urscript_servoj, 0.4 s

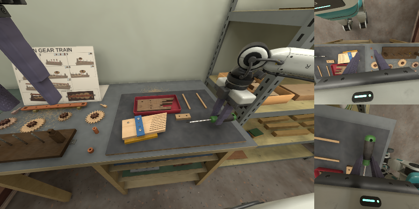R joints 127 71 -120 116 -77 89 138, 390 -340 79, 1 1 -100, -99 10 -1, 30. L joints 137 37 -91 99 133 -110 -111, 340 160 315, 0 0 -100, -1 100 0, 56. Torso joints 307. Base. Camera 152 -19 425, 74 -17 -65, -23 -97 0
servoj([2.2199, 1.2323, -2.1018, 2.0181, -1.3461, 1.5500, 2.4042]) # right
rq_move(196) # right
servoj([2.3842, 0.6535, -1.5829, 1.7248, 2.3177, -1.9178, -1.9306]) # left
rq_move(144) # left
set_torso([0.307])
set_base([0.000, 0.000, 0.0000])

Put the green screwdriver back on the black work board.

servoj([2.1150, 1.2368, -2.1291, 2.0292, -1.4336, 1.4670, 2.4549]) # right
rq_move(215) # right
servoj([2.3851, 0.6531, -1.5825, 1.7229, 2.3183, -1.9194, -1.9313]) # left
